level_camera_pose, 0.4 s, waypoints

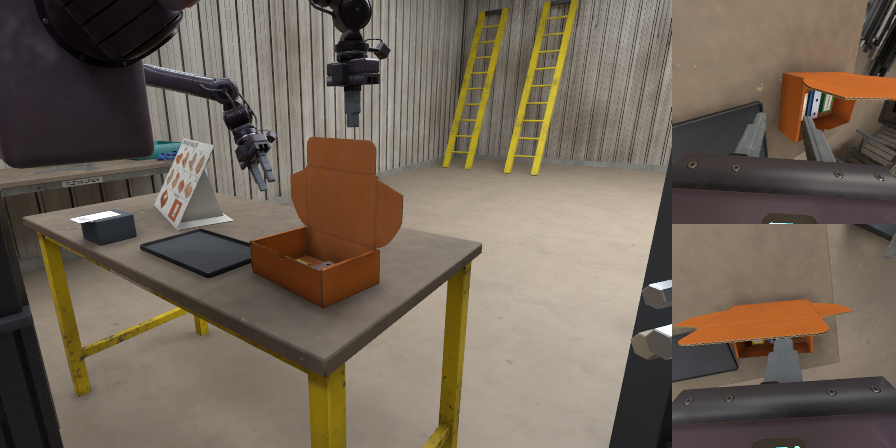R 35 32 890, 1 100 0, 68 0 -73, 0. L -193 195 1089, 40 81 -42, 55 -58 -60, 42. Base. Camera 1181, -1 28 96, 100 2 0
R509508473501600500568500427000 L452549522540581458555442440042 B500500500

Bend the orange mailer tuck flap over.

R509508472500600500568500427000 L460549527540581457555441441042
